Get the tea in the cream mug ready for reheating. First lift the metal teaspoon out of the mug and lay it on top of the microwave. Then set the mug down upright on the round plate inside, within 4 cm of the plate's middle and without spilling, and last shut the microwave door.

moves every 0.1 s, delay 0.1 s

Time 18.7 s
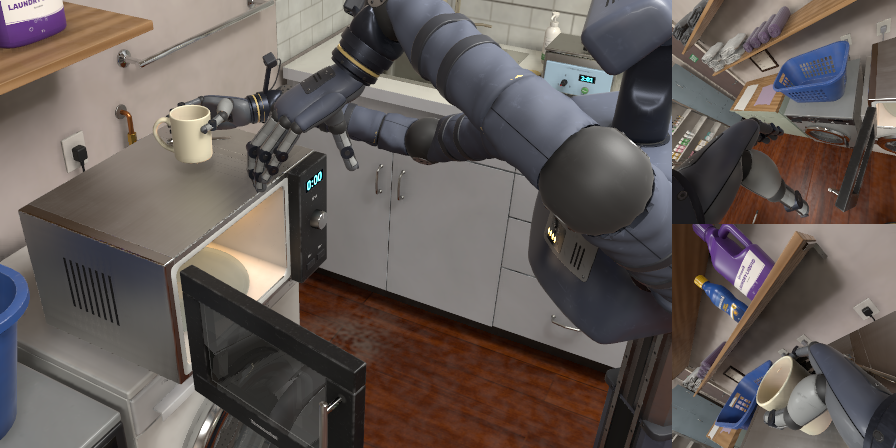C533 R429671600449505414414500551070t515504625i521589625m504590625r488590621l472589609e549680601 L493617458500600500596500527096t515512623i521394624m504394625r487393622l472396602e560587397

Rt500534496l502498500
hold
hold
R505498496
R510498493
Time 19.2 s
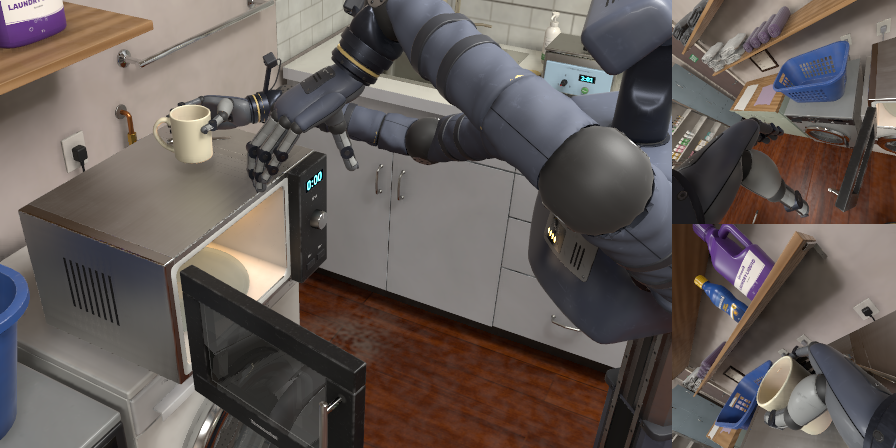C533 R429671600449505414414500551070t514504625i521589625m504590625r488590621l473589609e549680601 L493617458500600500596500527096t515512623i521394624m504394625r487393622l472396602e560587397

R519497487
R527497482
R535498476
R541498472
R544498470
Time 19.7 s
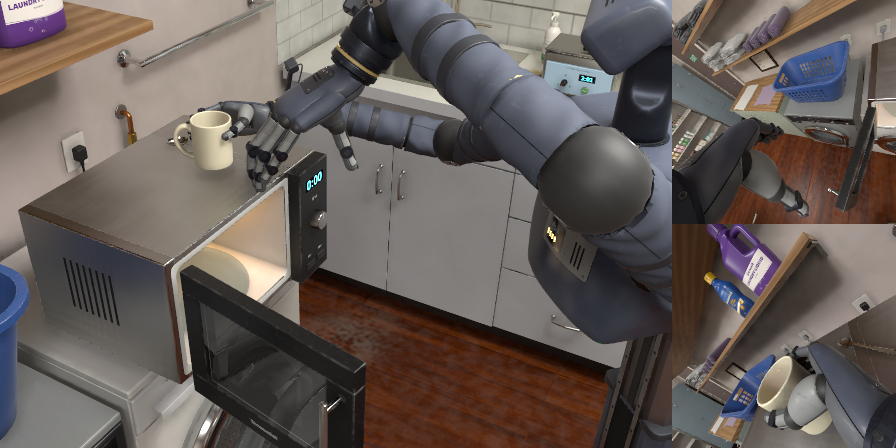C533 R443670591449505414414500551070t514504625i521589625m504590625r487590621l473589608e563683605 L493617458500600500596500527096t515512623i521394624m504394625r487393622l472396602e560587397

R544498469e546499506
R544498469t502534496l500498501
R543499469
R543499470
R543500470
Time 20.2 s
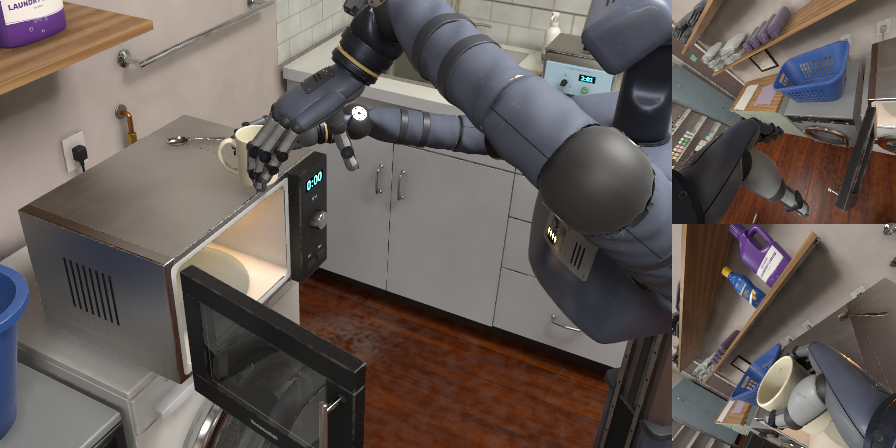C533 R466670574449506414414500551070t514504625i521589625m504590625r487590621l472589609e589682608 L493617458500600500596500527096t515512623i521394624m504394625r487393622l472396602e560587397

R540508470500501500500e538484501
R534518471500503500500e530474505
R520532475500506500500e511474509
R507543482500508500500e496493504
R498550487500509500500e490515496
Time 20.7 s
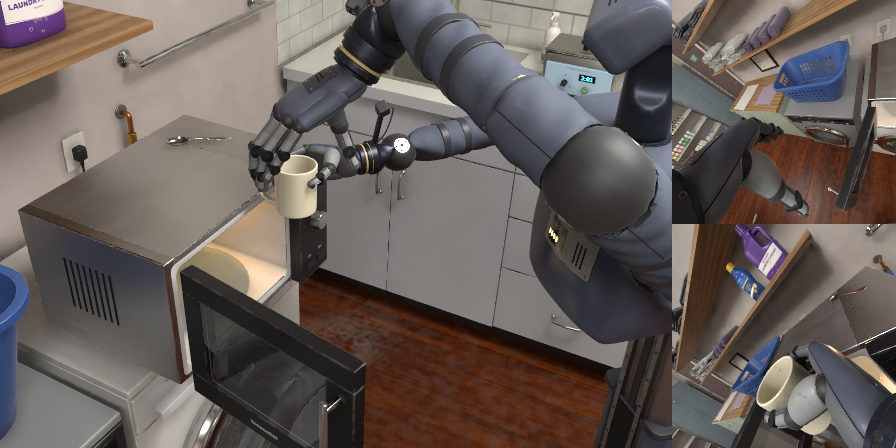C533 R483681560443506418418500557070t515504625i521589625m504590625r487590621l472589609e605670611 L494617458500600500596500527096t515512623i521394624m504394625r487393622l472396602e560587397

R495551489500510500500
R496551490500510500500
R497550490500510500500
R497549488501510500500
R496549488501510500500
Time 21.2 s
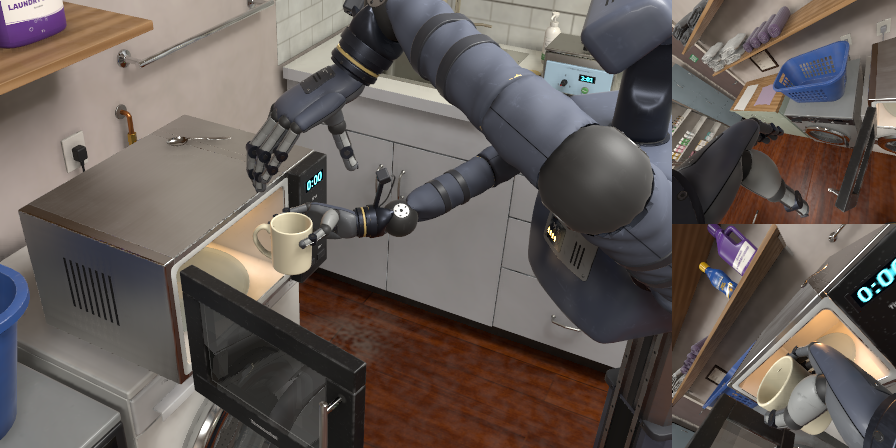C533 R480709555428505430430500572070t515504625i521589625m504590625r487590621l472589609e600685605 L493617458500600500596500527096t515512623i521394624m504394625r487393622l472396602e560586397

R491547492500510499500
R484542496500512499500
R473528503500513500500
R464515509500513500500
R461505514501513499500
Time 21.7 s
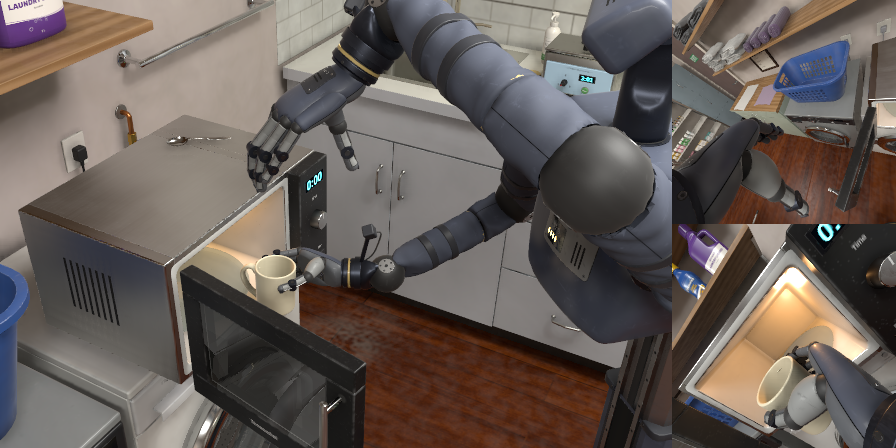C533 R470730554415504448448500585070t515504625i521589625m504590625r487590621l472589609e595705587 L493617458500600500596500527096t515512623i521394624m504394625r487393622l472396602e560587397

R461502516501513499500
R461499517500513499500
R461499516500512499500
R461499516500512500500t503533496
R460499516500513500500
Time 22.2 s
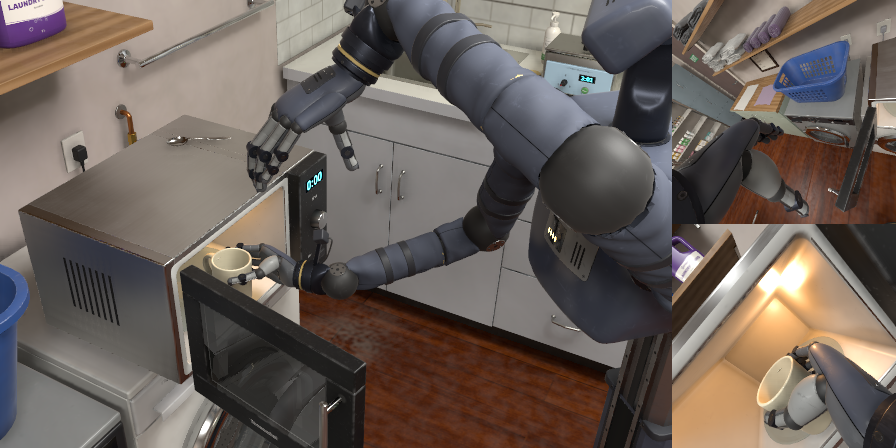C533 R447731563405505469469500595070t515504625i521589625m504590625r487590621l472589609e577714574 L493617458500600500596500527096t515512623i521394624m504394625r487393622l472396602e560586397

R460498516500513500500
R461498515500512500500
R463499514500512499500
R467500513500511499500
R474502511500508500500
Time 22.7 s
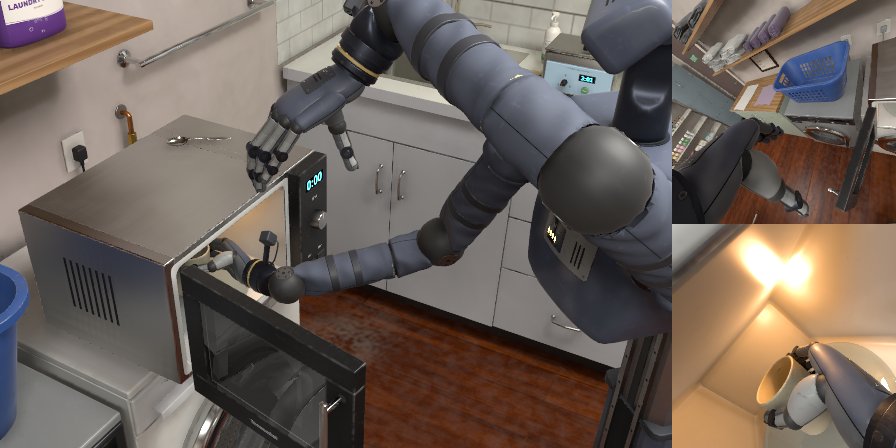C533 R426732572401505491491500600070t515504625i521589625m504590625r487590621l472589609e554714560 L493617458500600500596500527096t515512623i521394624m504394625r487393622l472396602e560586397

R482505508500506500500
R491507504
R498506502
R501504500
R501501499
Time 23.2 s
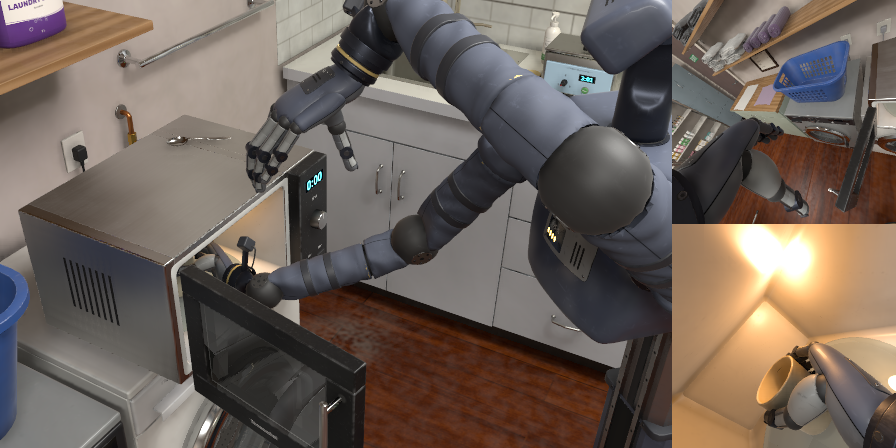C533 R419735575400505498498500600070t516504625i521589625m504590625r487590621l472589609e541708555 L493617458500600500596500527096t515512623i521394624m504394625r487393622l472396602e560586397

Rt501533496i500483500
hold
R500499500
hold
hold
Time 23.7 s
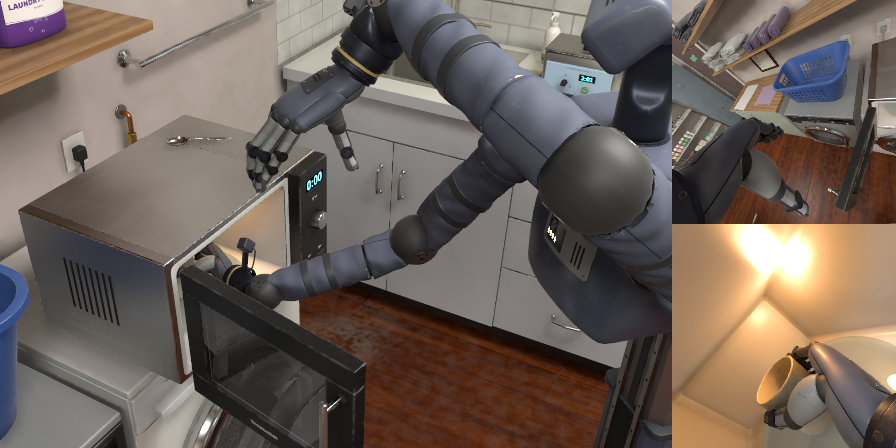C533 R419736575400505498498500600070t515504625i521589625m504590625r487590621l472589609e540708554 L493617458500600500596500527096t515512623i521394624m504394625r487393622l472396602e560587397

hold
hold
R501499500
hold
hold
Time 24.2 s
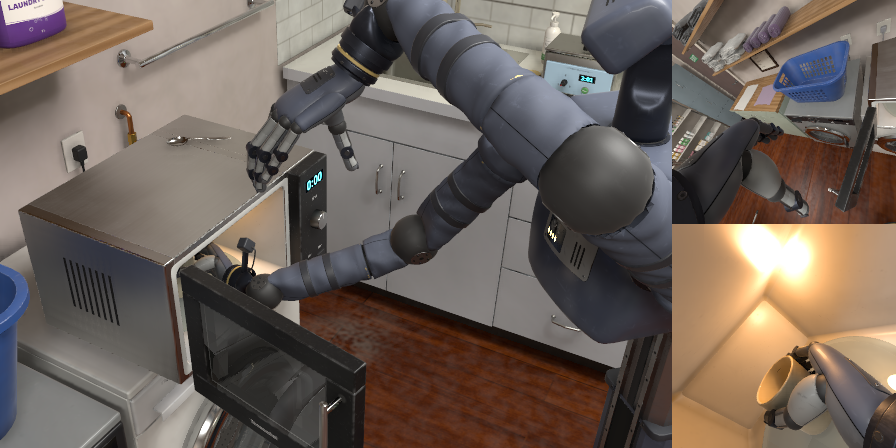C533 R419736575400505498498500600070t515504625i521589625m504590625r487590621l472589609e540708554 L493617458500600500596500527096t515512623i521394624m504394625r487393622l472396602e560587397

hold
Rt500517499i500491500m500496500r500497500l501499500
R500498500t501500500i500499500m500499500r500499500l500500501
Rt500499500i500502500m500502500r500502500l500499500
Rt501498500i500503500m500503500r500503500l501500500
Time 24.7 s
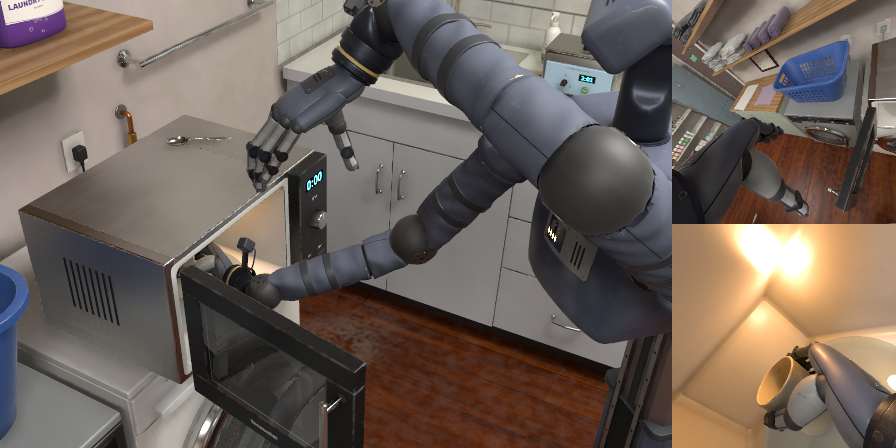C533 R419736575400505498498500600073t515502624i520590625m504590625r487590621l472589609e540708554 L493617458500600500596500527096t515512623i521394624m504394625r487393622l472396602e560587397

R501499500t501498500i500504500m500504500r500505500l501502500
Rt501494500i500508500m500508500r500508500l500508497
Rt500487499i500510500m500514500r500514500l500512495
Ri500508500l500512494
R500501500t500494499i501506499l500508496
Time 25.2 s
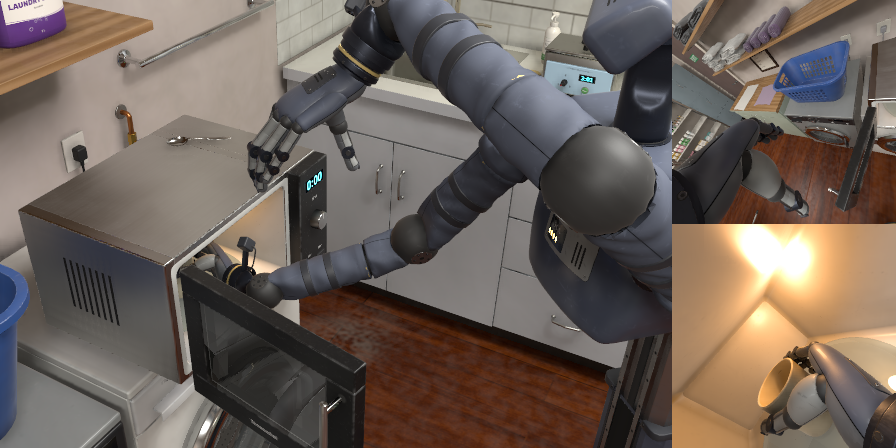C533 R419735575400505498498500600096t515491624i520602625m504603626r487604622l472600605e540708554 L493617458500600500596500527096t515512623i521394624m504394625r487393622l472396602e560586397

R500502500
hold
R500500500500501500500
hold
hold
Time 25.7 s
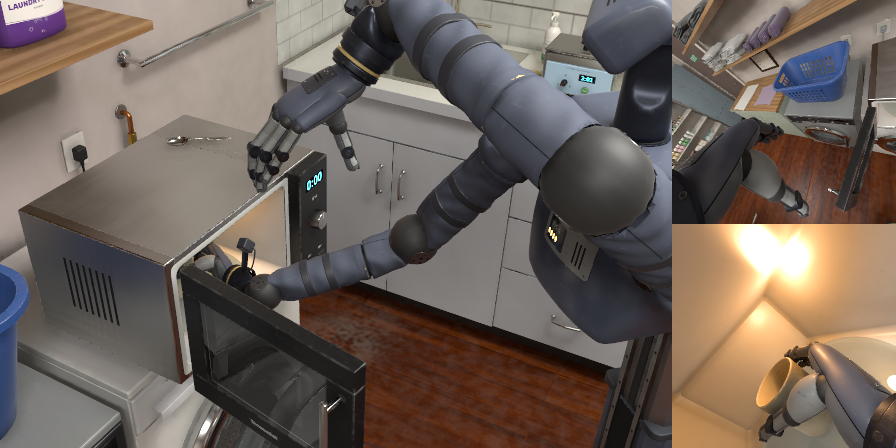C533 R419736575400505499499500600096t515487623i521606624m504606625r487607622l472605602e540708554 L493617458500600500596500527096t515512623i521394624m504394625r487393622l472396602e560587397

R505500500 L501506503501500499500
R511499499 L501515506502501498500
R519498500e523511511 L502528511503502497500
R526497500e531513514 L502538515504502496500
R533497499e537514512 L502545518505502495500
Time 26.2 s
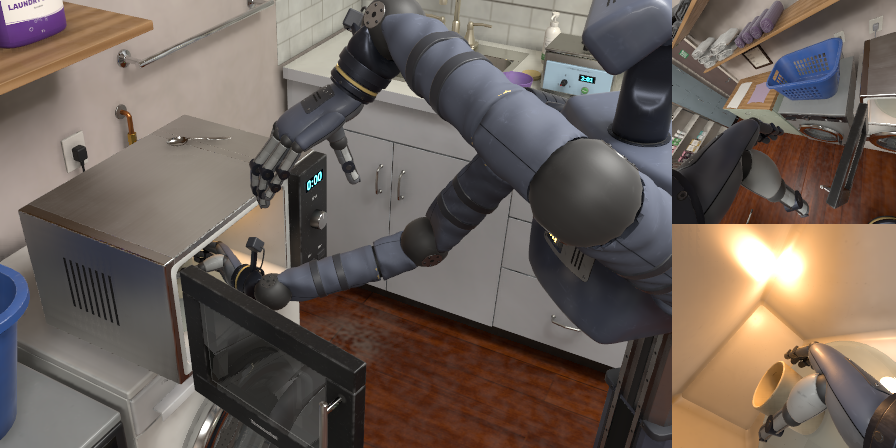C533 R425735575400506499499500600096t515487623i521606624m504606625r487607622l472605602e545711556 L494626461504600503597496525096t515512623i521394624m504394625r487393622l472396602e558589396

R538497498e541512510 L503547520506503495500
R544498495e545511510 L503549520506503495500
R548498493 L503549519506503495500
R551498491 L503548519506503495500
R552498490 L502548519506503495500e485523504
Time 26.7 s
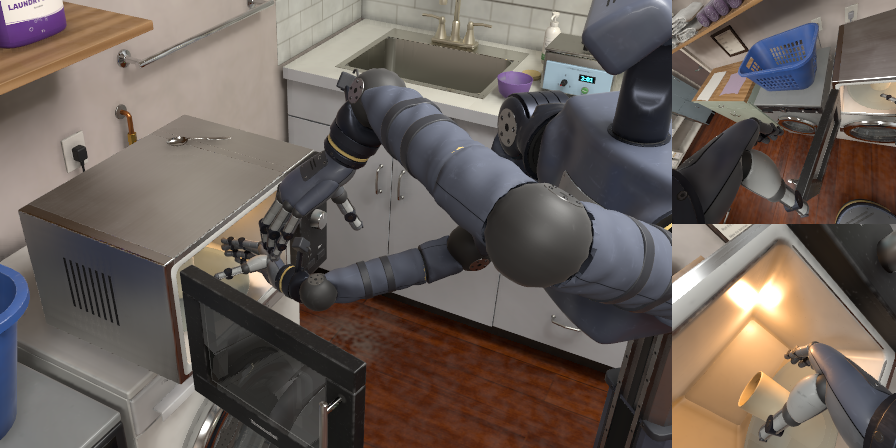C533 R448734573400506499499500600096t515487623i521606624m504606625r487607622l472605602e568718562 L496652472514598513597484519096t515512623i521394624m504394625r487393622l472396602e549601397

R552499490 L502549519506503495500
R552499490 L499547517506503495500
R553499491e547494507 L486540507508504493500
R553499493 L470531495510505491500
R552500495 L461521483510504491500
